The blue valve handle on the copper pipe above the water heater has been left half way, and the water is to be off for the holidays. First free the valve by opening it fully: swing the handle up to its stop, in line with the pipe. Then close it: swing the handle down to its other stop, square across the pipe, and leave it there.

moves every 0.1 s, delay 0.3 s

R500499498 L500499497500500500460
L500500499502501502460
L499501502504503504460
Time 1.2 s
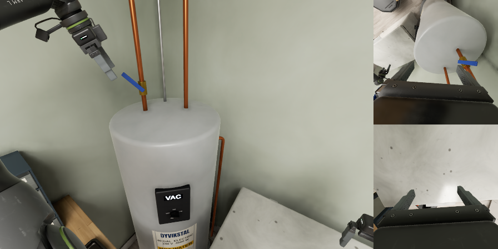C528 R633643311500600500581500441110e600613250 L441525385534590528461486591110e401505306

L498501505506505508500
L497502509509506511460
L497502511510508512460
L497502511510508513471
L497502511511508513500
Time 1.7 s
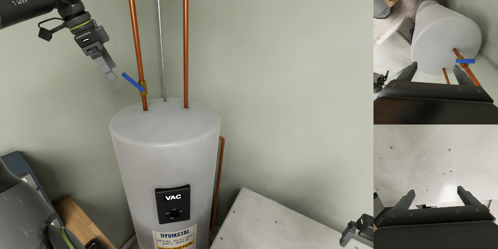C528 R633643311500600500581500441110e600613250 L441525388527591532468477592086e402503305

L497502511511508512500
L496502511510508512500
L496502511510508513500
L497501511511508513500
L498501511511508513500
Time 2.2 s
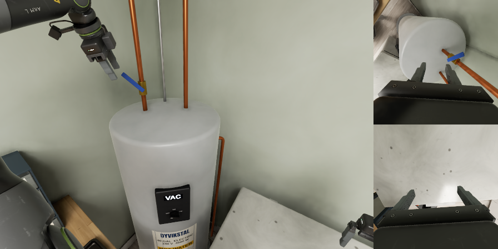C528 R633643311500600500581500441110e600613251 L439527395512587547491453588050e403502305

L498501511510508513500
L498501511510508512500
L497501511511508512500
L497500511511508513500
L498500511510508513500
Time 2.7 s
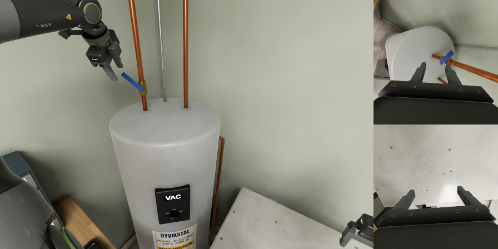C528 R633643311500600500581500441110e600613251 L438528403499578563518438577050e403503306

L499500511510508512500
L499500511511508512500
L498500511511508513500
L498500509509506511500
L498500506507505508500
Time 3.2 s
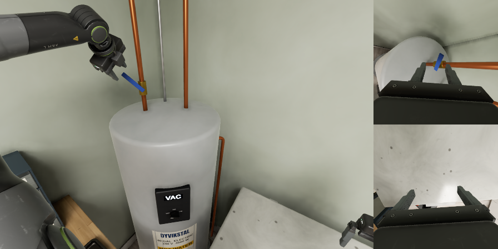C528 R633643311500600500581500441110e600613251 L437529411494562578545432558050e399508308

L499500501504503505500
L499499498
hold
hold
hold
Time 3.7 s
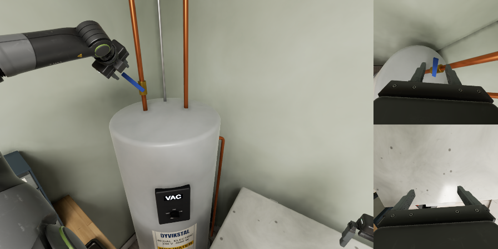C528 R633643311500600500581500441110e600613250 L436529416492551586560434545050e396515311

hold
hold
L498500495
L498499494
hold
L499499495
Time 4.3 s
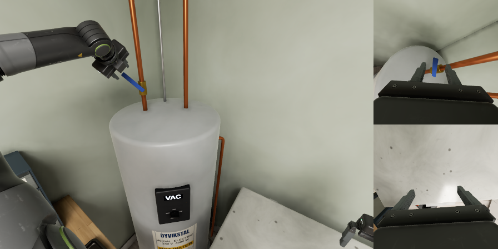C528 R633643311500600500581500441110e600613250 L436529416492551586560434545050e396514311

hold
hold
L500504502
L501509508
L502512513501500500500
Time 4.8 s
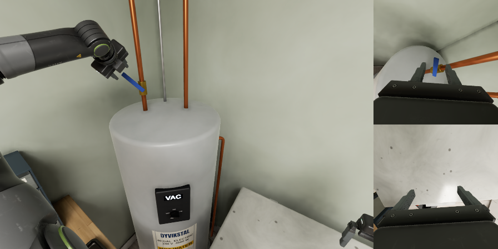C528 R633643311500600500581500441110e600613250 L436529416492551586560434545050e395516312

L502513516
L501511516
L499508513500500501460
L499505507500500500460
L499502501500500500460
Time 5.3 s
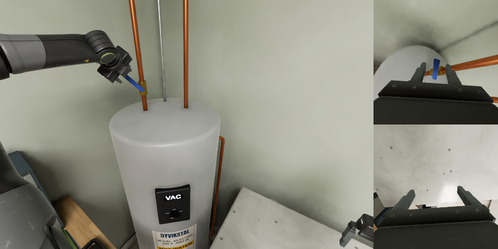C528 R633643311500600500581500441110e600613250 L437534422492550586560434544050e401510313

hold
L499498497501500500461
hold
hold
hold
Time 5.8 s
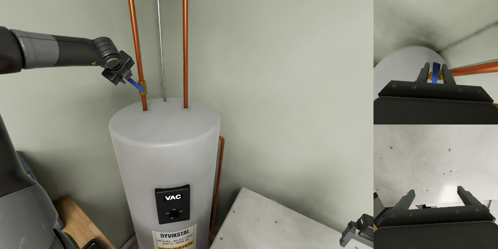C528 R633643311500600500581500441110e600613250 L437538427492551586561434545025e406506314

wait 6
L502497497500502503500
L504495497500505507500
L508492498501509513500
L511489498501512517500
L513489499501513519500
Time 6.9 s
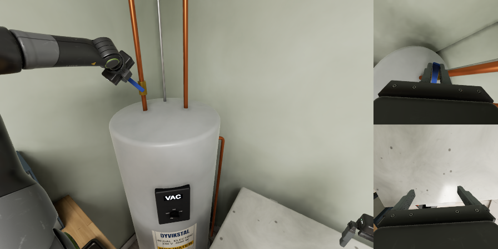C528 R633643311500600500581500441110e600613250 L437537428492550586561434544019e407506314

L513490499501513518500
R501500499 L514491500501514518500
L514492500501514518500
L514494500501513518500
L514494501501512518500
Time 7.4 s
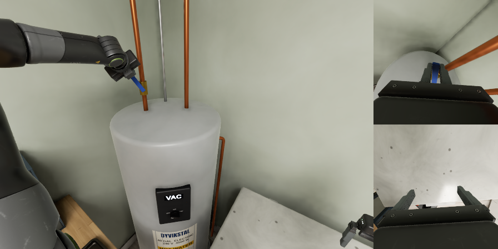C528 R634643311500600500581500441110e600613251 L442534428494546589583453529019e412502314

L515495501501512519500
L516496501502512519500
L517497501503513518500
L517498501502513517500
L515499501502511515500
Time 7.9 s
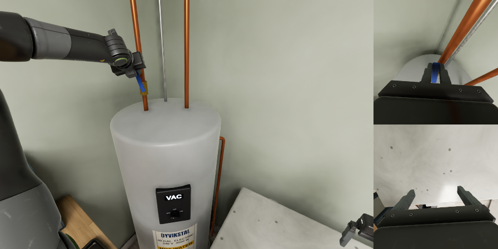C527 R634643311500600500581499441110e601613251 L448532429498543590597478513018e416499315

L513500501502508511500
L511500500501506507500
L511500500
R504502499
hold
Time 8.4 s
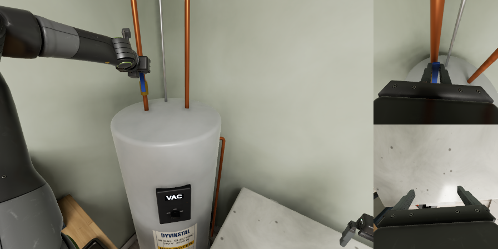C527 R634643311500600500581499441110e601613251 L453531430501539592600503498019e420498315

L511500500500503503500
L509499500499502500500
L506499500499499496500
L501499499498496491500
L496500498498494487500
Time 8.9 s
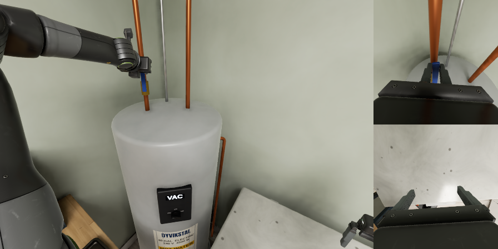C527 R635643311500600500581499441110e603613251 L454531430501539592600504497019e422497315

L492500497498492482500
L487501496497491480500
L483503495497490479500
L480504494497489479500
L481505495497489480500
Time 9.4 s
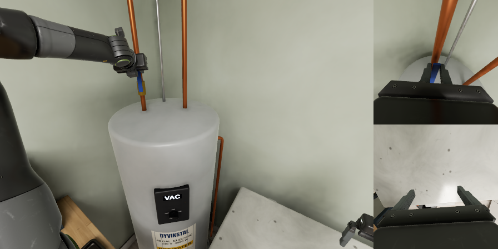C528 R633644311500600500581500441110e599613251 L449531429498541591599487508021e415498314

L483506495497489481500
L484507496497488482500
L485508496496487482500
L486509497496487482500
L487510498497488482500
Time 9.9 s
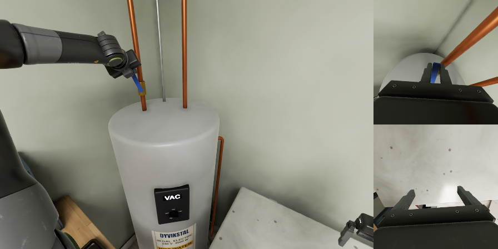C528 R632643311500600500581500441110e598614251 L442532428496544590587457524019e408503314

L487511497497488482500
L487512497497487482500
L487513497497487482500
L488514497497488483500
L488516497497488483500
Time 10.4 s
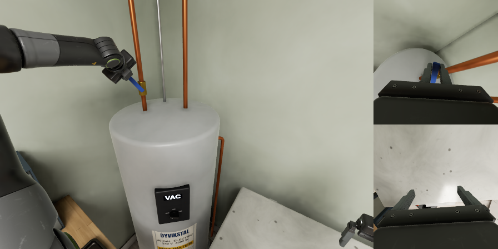C527 R633643311500600500581500441110e599613251 L437536428492548587565436541019e406506315

L489517498497487483500
L490518498498487483500
L491519498498487484500
L492521498499486485500
L493522498499486485500
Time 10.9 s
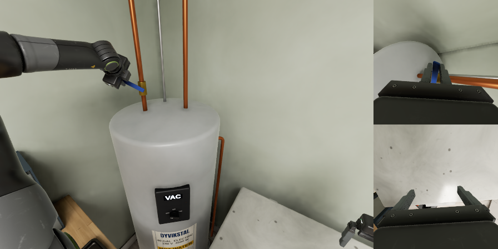C527 R633643311500600500581500441110e599613251 L433541427488553584534423554019e405508316

L495522499499486485500
L497523499499486486500
L499520499499489489500
L499517499499491492500
L499513499
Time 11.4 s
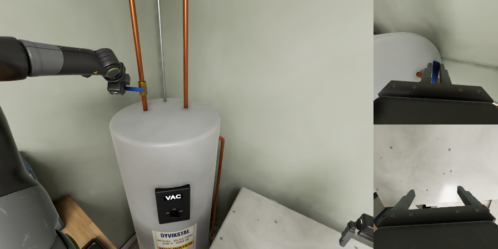C527 R633643311500600500581500441110e600613252 L431549427484558580499419559019e406509318

hold
hold
hold
L500506498499499498540
L500500497500500500540
L500499497501500500540
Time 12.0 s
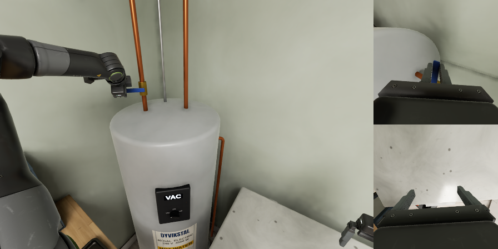C527 R633643312500600500581500441110e600613252 L431551427482559579488419557019e409507319

L500499497501500499540
L500498497500499499540
L500497494500499500540
L501491487500500500540
R500499497 L502484481500500499540
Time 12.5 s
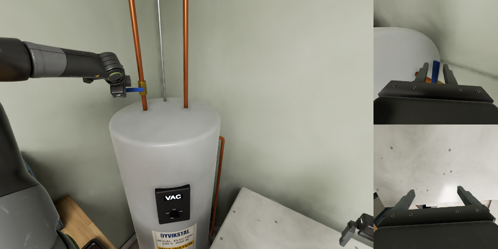C528 R633643311500600500581500441110e600613250 L431551426482558579489419557045e407508317

L504473474500500500537
L505464470
L505458471
L505458475
R501500499 L504465480
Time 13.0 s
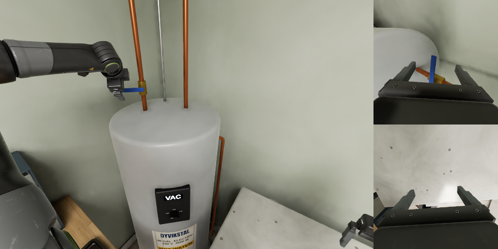C528 R633643311500600500581500441110e600613250 L433542418482558579489419557109e401511314

L502475486
L500486493
hold
hold
hold
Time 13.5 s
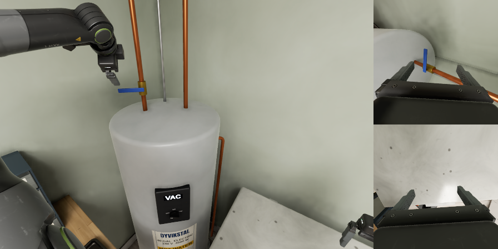C528 R633643311500600500581500441110e600613251 L435524409482558579489419557110e400505307

hold
hold
L501498496
L501499496
hold
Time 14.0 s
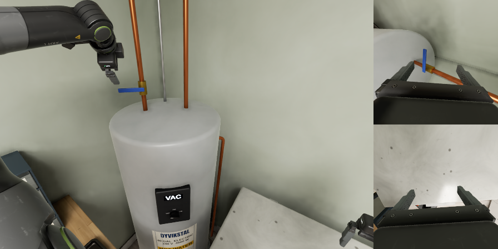C528 R633643311500600500581500441110e600613250 L435524408482558579489419557110e401504306

hold
hold
hold
L500499497
hold
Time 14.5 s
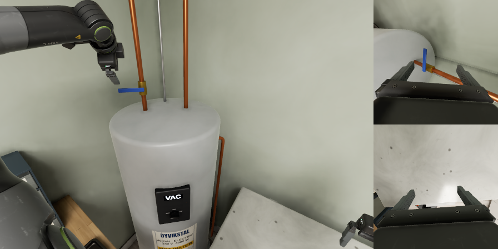C528 R633643311500600500581500441110e600613251 L435524408482558579489419557110e401504306

hold
hold
hold
hold
hold
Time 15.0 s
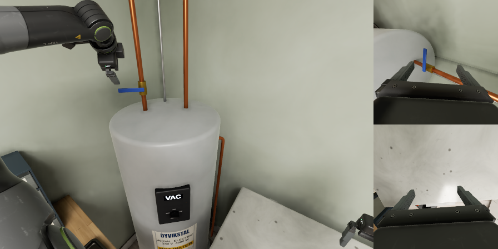C528 R633643311500600500581500441110e600613251 L435524408482558579489419557110e401504306

done
